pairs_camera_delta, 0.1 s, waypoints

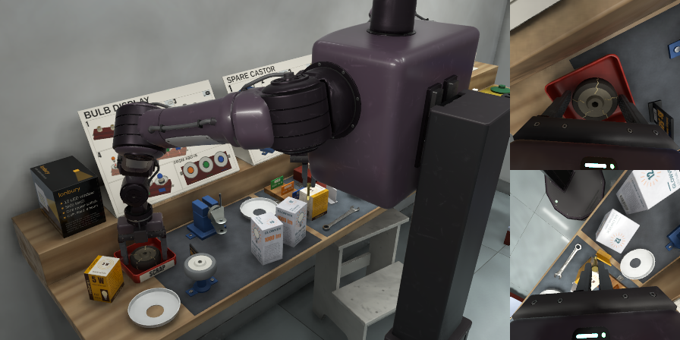R 152 34 1327, 1 88 48, -100 -1 5, 12. L -291 230 1251, 1 88 47, 98 -10 16, 89. Base. Camera 810, -1 -88 -47

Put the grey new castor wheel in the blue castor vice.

R: position x=+0 y=+0 z=+1 rotation rx=-0.4 ry=+0.0 rz=+0.1 grip=-12 | L: position x=+19 y=-48 z=-37 rotation rx=+0.4 ry=-0.3 rz=-0.1 grip=+6 | base forward=+1 left=+0 turn_left=+0.0
